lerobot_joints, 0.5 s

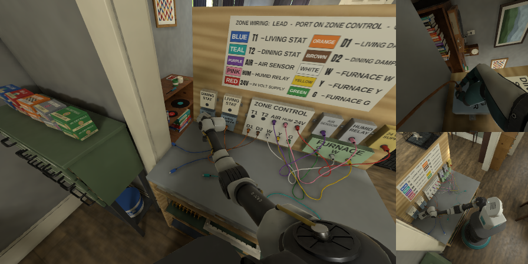R joints 43 14 59 20 -36 -55, 731 -387 925, 54 -44 -72, 80 55 26, 2, tips 16 33 124, 16 57 125, 7 45 63, -10 43 56, -22 42 51. Torso joints 363. Base. Head -25 39. Camera 84 -39 1473, 69 -32 -65, -42 -91 1
{"j1.pos": 42.9, "j2.pos": 14.1, "j3.pos": 58.8, "j4.pos": 19.8, "j5.pos": -36.1, "j6.pos": -55.4, "grip.pos": 3, "thumb_x.pos": 16.2, "thumb_y.pos": 33.3, "thumb_z.pos": 123.9, "index_x.pos": 16.3, "index_y.pos": 56.9, "index_z.pos": 125.4, "middle_x.pos": 6.8, "middle_y.pos": 44.7, "middle_z.pos": 62.9, "ring_x.pos": -9.8, "ring_y.pos": 42.7, "ring_z.pos": 55.8, "little_x.pos": -21.9, "little_y.pos": 41.8, "little_z.pos": 50.8, "t1.pos": 362.9, "forward.pos": 0.0, "left.pos": 0.0, "turn_left.pos": 0.0, "pan.pos": -24.8, "tilt.pos": 39.0}

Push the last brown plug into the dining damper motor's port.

{"j1.pos": 46.7, "j2.pos": 16.2, "j3.pos": 52.5, "j4.pos": 29.8, "j5.pos": -34.0, "j6.pos": -66.9, "grip.pos": 0, "thumb_x.pos": 17.2, "thumb_y.pos": 43.4, "thumb_z.pos": 121.0, "index_x.pos": 17.8, "index_y.pos": 47.2, "index_z.pos": 121.8, "middle_x.pos": 6.8, "middle_y.pos": 44.2, "middle_z.pos": 63.4, "ring_x.pos": -9.9, "ring_y.pos": 42.3, "ring_z.pos": 56.1, "little_x.pos": -21.4, "little_y.pos": 41.6, "little_z.pos": 50.9, "t1.pos": 362.9, "forward.pos": -0.1, "left.pos": -0.1, "turn_left.pos": 0.0, "pan.pos": -24.8, "tilt.pos": 39.0}
